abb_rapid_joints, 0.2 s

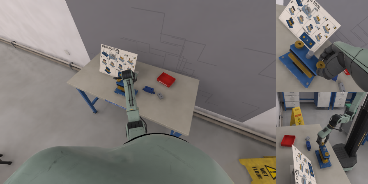R joints -39 26 84 -13 -76 21, 616 400 963, 0 0 -100, 95 30 0, 25, tips 20 33 149, 31 78 150, 8 77 150, -13 49 71. Torso joints 742. Base. Camera 94 36 1713, 51 29 -81, 49 -87 0
MoveAbsJ [-39.0,26.3,84.2,-13.0,-75.8,20.7], vmax, fine, tool0;
g_MoveTo 25.2;
Set_thumb [19.8,33.1,148.8];
Set_index [30.9,77.7,149.7];
Set_middle [8.3,77.0,149.8];
Set_ring [-13.2,49.3,71.2];
Set_torso [742.0];
Set_base [0.0,0.0,0.0];

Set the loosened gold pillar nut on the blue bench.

MoveAbsJ [-39.0,26.5,85.3,-13.0,-77.1,20.4], vmax, fine, tool0;
g_MoveTo 10.3;
Set_thumb [20.9,47.2,145.5];
Set_index [29.8,70.9,148.0];
Set_middle [8.0,69.7,147.0];
Set_ring [-13.2,50.0,68.6];
